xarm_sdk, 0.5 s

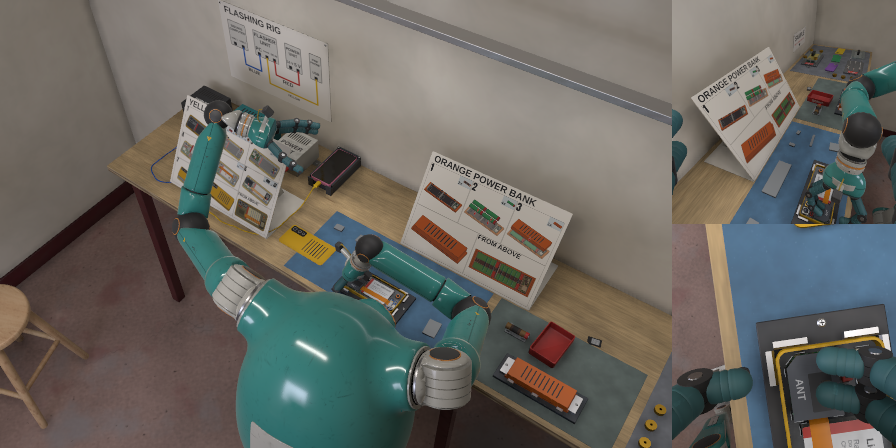R 360 158 39, 10 35 -93, 97 -24 1, 37, tips 0 -27 130, 12 27 131, -12 27 131. L 440 308 422, 24 -93 -30, -97 -24 -4, 126, tips 0 75 145, 12 -74 147, -12 -74 147. Base. Camera -651 -401 1609, 57 33 -75, 47 -88 -3
right.set_servo_cartesian([360.1, 158.3, 39.5, 179.2, -21.2, 76.3])
right.set_gripper_position(249)
right.move_thumb(0.0, -27.3, 129.6)
right.move_index(11.5, 26.8, 130.9)
right.move_middle(-11.5, 26.7, 130.9)
left.set_servo_cartesian([439.7, 307.5, 421.8, -172.3, -72.7, -83.7])
left.set_gripper_position(850)
left.move_thumb(0.0, 75.1, 145.4)
left.move_index(11.5, -74.1, 146.5)
left.move_middle(-11.5, -74.1, 146.5)
base.move(0.0, 0.0, 0.0)

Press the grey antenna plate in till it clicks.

right.set_servo_cartesian([358.7, 161.3, 19.4, 179.5, -22.8, 76.1])
right.set_gripper_position(253)
right.move_thumb(0.0, -27.2, 129.6)
right.move_index(11.5, 26.9, 130.8)
right.move_middle(-11.5, 26.8, 130.8)
left.set_servo_cartesian([439.8, 308.0, 421.6, -172.4, -72.6, -83.6])
base.move(0.0, 0.1, 0.0)
